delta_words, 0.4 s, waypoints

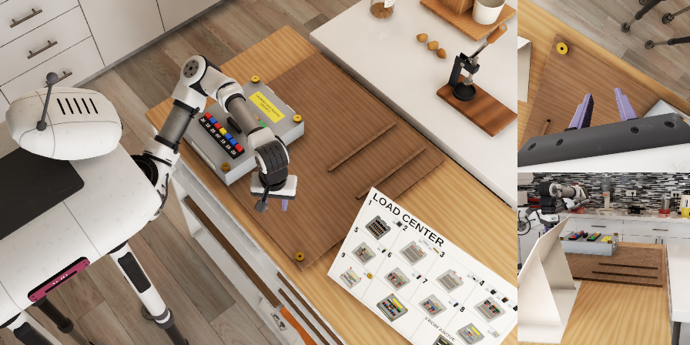R -40 1355 767, 0 100 1, -99 0 14, 39. Base. Camera 1476, -5 84 54, 100 6 0

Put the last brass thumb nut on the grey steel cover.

R right 51 down 9 near 87 ccw 41 tipright 1
